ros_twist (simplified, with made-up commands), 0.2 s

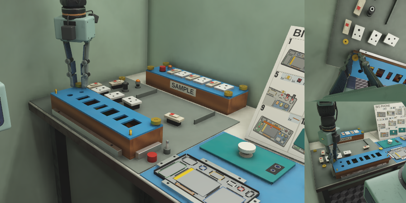R 410 201 880, 1 1 -100, 55 -83 0, 22. Base. Camera -69 -619 1200, 64 67 -38, 73 -68 2

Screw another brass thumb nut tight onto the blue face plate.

twist: {linear: {x: 0.001, y: 0.001, z: -0.005}, angular: {x: 0.00, y: 0.03, z: -0.67}}
gripper: {position: 0.014}
cmd_vel: {linear: {x: 0.000, y: 0.000}, angular: {z: 0.00}}
